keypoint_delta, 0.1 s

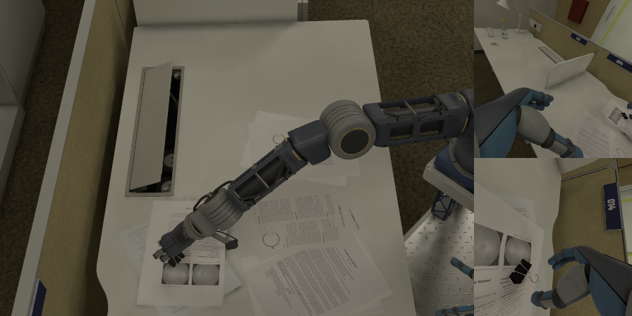R -230 1336 693, -32 86 39, -77 0 -63, 50, tips 12 8 105, 20 71 105, 5 71 105, -9 34 56. L 333 1082 462, -69 53 49, 34 -35 87, 81, tips 13 10 103, 18 -89 104, 3 -89 105, -11 -90 102. Camera 2193, -4 81 58, 100 5 0

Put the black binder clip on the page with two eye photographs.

R500496500504500503497500498t500500500i500500500m500500500r500500500 L500500500
